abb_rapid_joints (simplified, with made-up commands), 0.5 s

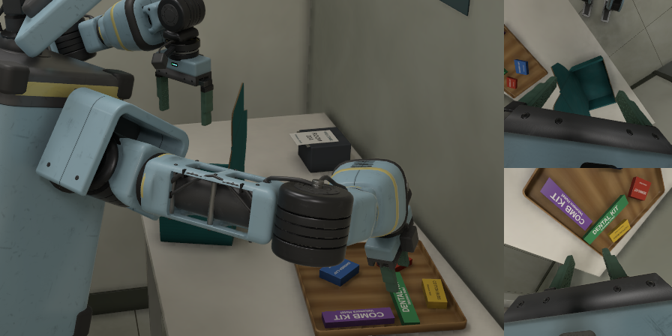R joints -18 94 21 108 78 -57 102, 443 -521 143, 34 -5 -94, 92 23 32, 52. L joints 108 9 -70 93 91 -110 84, 432 -8 319, 0 0 -100, 0 100 0, 110. Torso joints 471. Base. Camera -654 -1102 937, 69 58 -44, 65 -76 1
T_ROB_R: MoveAbsJ [-18.2,94.5,20.6,107.6,77.7,-56.6,101.7], v10, fine, tool0;
T_ROB_R: g_MoveTo 52.2;
T_ROB_L: MoveAbsJ [107.8,8.8,-69.8,92.9,90.8,-110.2,84.1], v10, fine, tool0;
T_ROB_L: g_MoveTo 110.0;
Set_torso [471.3];
Set_base [0.0,0.0,0.0];

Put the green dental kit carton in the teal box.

T_ROB_R: MoveAbsJ [-46.9,121.9,32.2,82.3,111.3,-49.1,120.6], v300, fine, tool0;
T_ROB_L: MoveAbsJ [107.1,8.7,-69.3,93.0,90.4,-110.6,84.2], v10, fine, tool0;
Set_base [-0.1,0.2,0.0];
